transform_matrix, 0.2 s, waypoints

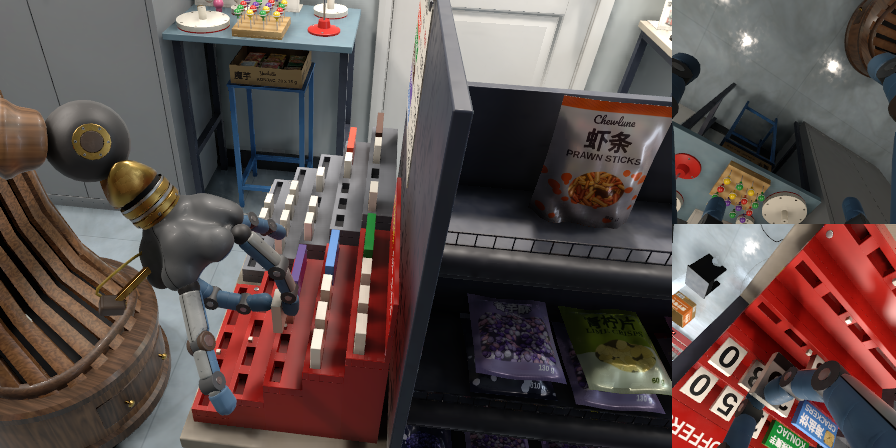R 837 -317 165, 59 12 -80, -19 98 0, 195, tips 0 -142 158, -11 0 160, 0 140 160, -32 0 184. L 426 612 404, 0 0 -100, 0 -100 0, 195, tips 0 110 179, 110 0 179, 0 -110 179, -110 0 179. Camera 1040 -727 665, -21 75 -62, 96 29 4
right matrix: -0.783 -0.193 0.591 0.837 -0.153 0.981 0.117 -0.317 -0.603 0.001 -0.798 0.165; gripper: 0.195; thumb: 0.000 -0.142 0.158; index: -0.011 0.000 0.160; middle: 0.000 0.140 0.160; ring: -0.032 0.000 0.184
left matrix: 1.000 0.000 -0.002 0.426 0.000 -1.000 0.001 0.612 -0.002 -0.001 -1.000 0.404; gripper: 0.195; thumb: 0.000 0.110 0.179; index: 0.110 0.000 0.179; middle: 0.000 -0.110 0.179; ring: -0.110 0.000 0.179

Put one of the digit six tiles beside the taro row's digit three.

right matrix: -0.783 -0.191 0.592 0.842 -0.153 0.982 0.115 -0.317 -0.603 0.000 -0.798 0.141; index: -0.013 0.000 0.159; middle: 0.000 0.140 0.161; ring: -0.028 0.001 0.183
left matrix: 1.000 0.000 -0.001 0.426 0.000 -1.000 0.000 0.612 -0.001 0.000 -1.000 0.404
